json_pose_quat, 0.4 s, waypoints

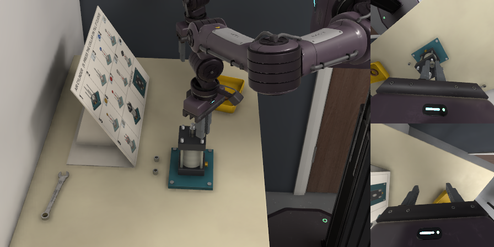R 448 -284 934, 0 0 -100, -90 -43 0, 70. L 413 186 1018, 0 0 -100, 59 81 0, 12. Base. Camera 424 1305 1995, 2 -76 -65, -100 -4 2
{"right": {"position": [0.448, -0.284, 0.934], "rotation": [0.001, -0.844, 0.536, 0.000], "gripper": 0.070}, "left": {"position": [0.413, 0.186, 1.018], "rotation": [0.001, -0.312, -0.950, 0.000], "gripper": 0.012}, "base": [0.000, 0.000, 0.000]}

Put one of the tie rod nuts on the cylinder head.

{"right": {"position": [0.448, -0.284, 0.935]}, "left": {"position": [0.413, 0.186, 1.007], "rotation": [-0.003, -0.262, -0.965, 0.001], "gripper": 0.000}}
